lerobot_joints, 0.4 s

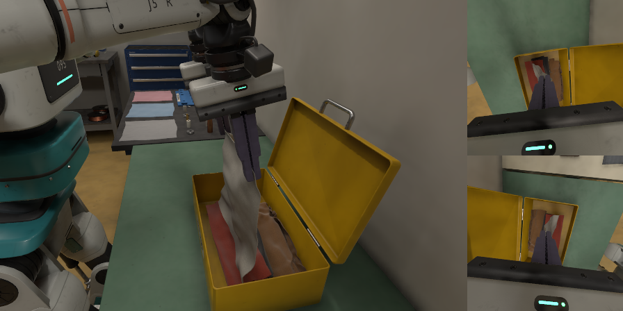R joints 124 55 -110 96 102 -87 -53, 512 -309 277, 21 1 -98, -98 -4 -21, 2. L joints 115 -5 -100 67 106 -85 -17, 503 -81 265, 21 1 -98, 98 3 21, 3. Torso joints 363. Base. Camera 398 -687 511, 19 87 -46, 98 -20 3
{"right_j1.pos": 123.8, "right_j2.pos": 54.8, "right_j3.pos": -109.8, "right_j4.pos": 96.1, "right_j5.pos": 102.4, "right_j6.pos": -86.5, "right_j7.pos": -53.3, "right_grip.pos": 2, "left_j1.pos": 114.9, "left_j2.pos": -5.1, "left_j3.pos": -99.9, "left_j4.pos": 67.4, "left_j5.pos": 105.9, "left_j6.pos": -85.2, "left_j7.pos": -17.4, "left_grip.pos": 2, "t1.pos": 362.9, "forward.pos": 0.0, "left.pos": 0.0, "turn_left.pos": 0.0}

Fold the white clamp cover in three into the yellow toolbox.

{"right_j1.pos": 121.6, "right_j2.pos": 53.7, "right_j3.pos": -109.9, "right_j4.pos": 94.0, "right_j5.pos": 100.6, "right_j6.pos": -83.7, "right_j7.pos": -54.2, "right_grip.pos": 0, "left_j1.pos": 114.0, "left_j2.pos": -5.8, "left_j3.pos": -102.0, "left_j4.pos": 65.5, "left_j5.pos": 104.8, "left_j6.pos": -82.8, "left_j7.pos": -18.9, "left_grip.pos": 1, "t1.pos": 363.6, "forward.pos": 0.0, "left.pos": 0.0, "turn_left.pos": 0.0}
